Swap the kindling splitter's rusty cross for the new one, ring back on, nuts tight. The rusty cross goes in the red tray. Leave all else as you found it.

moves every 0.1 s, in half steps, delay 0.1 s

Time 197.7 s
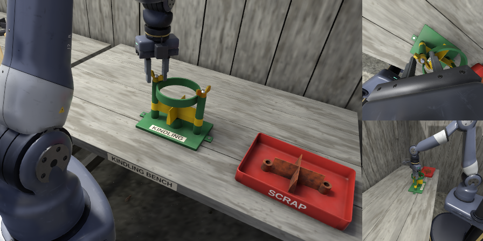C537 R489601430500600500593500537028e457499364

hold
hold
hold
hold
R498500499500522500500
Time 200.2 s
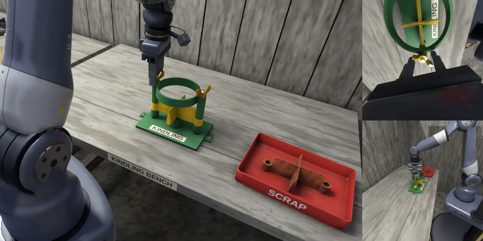C537 R489601431500600500472500404046e457499364

hold
hold
hold
R501478498
R500454496500498500500
R495428487500484500500
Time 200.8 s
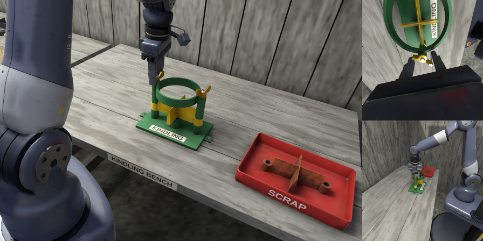C537 R489599431500600500471500404046e457498363

R489416475500468500538
R477418453500450500500
R467430431498438499540
R459448419498436499540
R458464416500442500540
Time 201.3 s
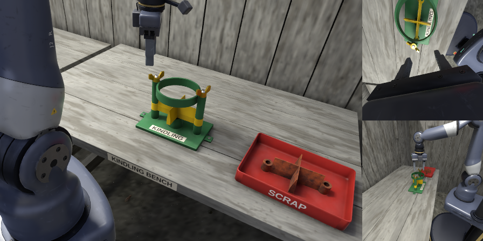C537 R484579421500600500506500400065e449493348

R466480433500458500535
R477490453500474500500
R490496478
hold
R501500498
